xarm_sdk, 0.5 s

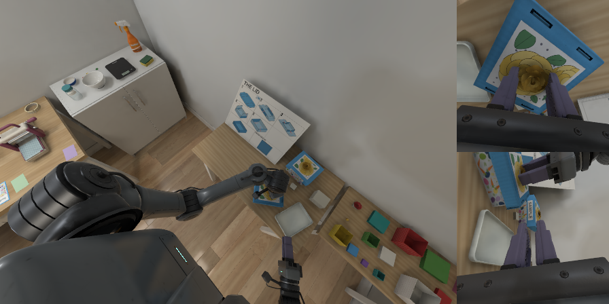R 315 -185 136, 80 58 -17, 14 10 98, 13. L 441 -13 93, 10 -6 -99, 50 87 0, 41. Base. Camera 202 42 857, 29 28 -92, 71 -71 0
right.set_servo_cartesian([315.2, -185.2, 136.3, 100.0, -0.1, 125.8])
right.set_gripper_position(122)
left.set_servo_cartesian([440.6, -13.1, 92.7, -179.7, 6.9, 150.1])
left.set_gripper_position(371)
base.move(0.0, 0.0, 0.0)

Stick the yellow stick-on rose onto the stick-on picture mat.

right.set_servo_cartesian([315.1, -185.2, 136.3, 100.1, -0.1, 125.8])
left.set_servo_cartesian([440.6, -13.1, 89.5, -179.8, 6.9, 150.1])
left.set_gripper_position(488)
base.move(0.0, 0.2, 0.0)
